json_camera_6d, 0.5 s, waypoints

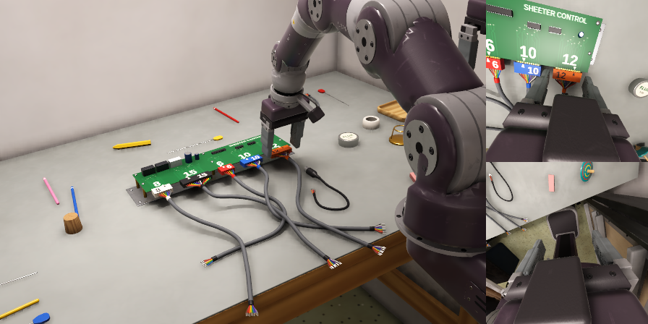R 424 -158 882, 7 88 48, 94 -21 25, 94. L 87 -38 1170, -4 77 63, 87 -28 40, 66. Base. Camera 585, -7 -88 -48
{"right": {"position": [0.424, -0.158, 0.882], "rotation": [-0.324, -0.432, 0.842, 0.943, -0.214, 0.253], "gripper": 0.094}, "left": {"position": [0.087, -0.038, 1.170], "rotation": [-0.488, -0.567, 0.664, 0.872, -0.284, 0.398], "gripper": 0.066}, "base": [0.000, 0.000, 0.000]}

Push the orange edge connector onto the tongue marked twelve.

{"right": {"position": [0.424, -0.158, 0.882], "rotation": [-0.324, -0.432, 0.842, 0.943, -0.214, 0.253], "gripper": 0.094}, "left": {"position": [0.102, -0.086, 1.102], "rotation": [-0.488, -0.562, 0.668, 0.872, -0.282, 0.400], "gripper": 0.066}, "base": [0.000, 0.000, 0.000]}
